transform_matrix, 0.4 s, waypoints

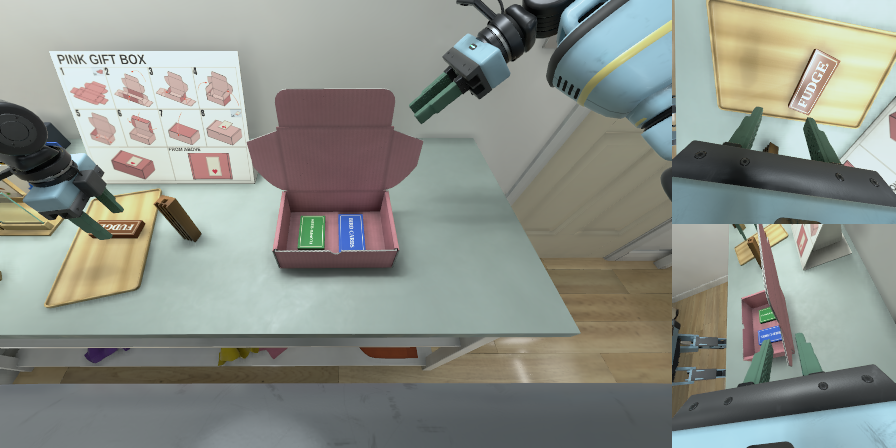R 625 -150 1048, -10 70 -70, 99 2 -12, 32. L 507 455 883, -1 -1 -100, 99 16 -1, 58. Base. Head 0 53. Camera 194 0 1285, 60 0 -80, 0 -100 0
right matrix: 0.075 0.992 -0.100 0.625 0.712 0.017 0.702 -0.150 0.698 -0.124 -0.705 1.048; gripper: 0.032
left matrix: -0.165 0.986 -0.008 0.507 0.986 0.165 -0.007 0.455 -0.005 -0.009 -1.000 0.883; gripper: 0.058
base: 0.000 0.000 0.000
head: -0.001 0.925

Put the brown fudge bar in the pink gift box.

right matrix: 0.075 0.992 -0.101 0.625 0.712 0.018 0.702 -0.150 0.699 -0.124 -0.705 1.048
left matrix: 0.009 1.000 -0.004 0.534 1.000 -0.009 -0.005 0.501 -0.005 -0.004 -1.000 0.881
